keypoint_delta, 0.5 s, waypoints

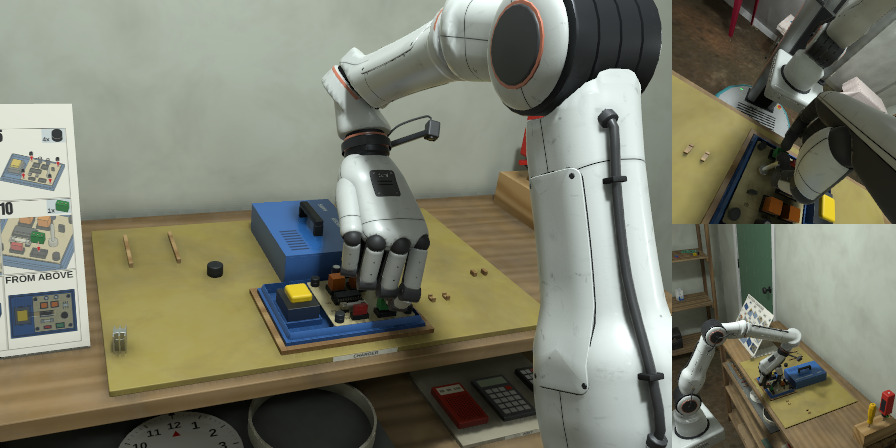R 106 443 755, -2 100 0, 31 1 -95, 0, tips 25 52 154, 26 80 157, 9 64 89, -14 61 80, -31 59 72. Base. Camera 1310, 4 41 91, 100 -9 0

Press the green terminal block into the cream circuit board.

R500505500500501500500501500t500507497i501493496m500500501r500500500l501500501 B500500500
